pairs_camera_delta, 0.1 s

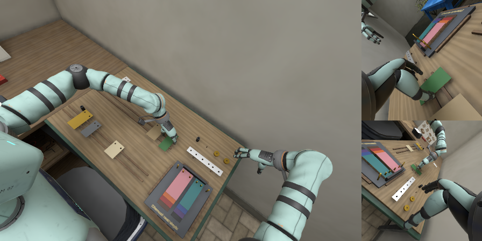R 249 160 611, -11 51 85, -79 -57 24, 81, tips 13 -10 103, 18 89 104, 3 90 105. L -55 85 762, -10 52 85, -78 -57 25, 35, tips 13 -7 105, 13 -72 105, 6 -37 62. Base. Camera 1599, 11 -51 -85

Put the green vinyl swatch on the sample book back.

R: position x=+0 y=+0 z=+0 rotation rx=+0.0 ry=+0.0 rz=+0.0 thumb thumb_x=+0 thumb_y=+0 thumb_z=+0 index index_x=+0 index_y=+0 index_z=+0 middle middle_x=+0 middle_y=+0 middle_z=+0 | L: position x=-2 y=+7 z=+9 rotation rx=-0.5 ry=-0.3 rz=+0.1 grip=+1 thumb thumb_x=+0 thumb_y=+0 thumb_z=+0 index index_x=+0 index_y=+0 index_z=+0 middle middle_x=+0 middle_y=+0 middle_z=+0 | base forward=+0 left=+0 turn_left=+0.0
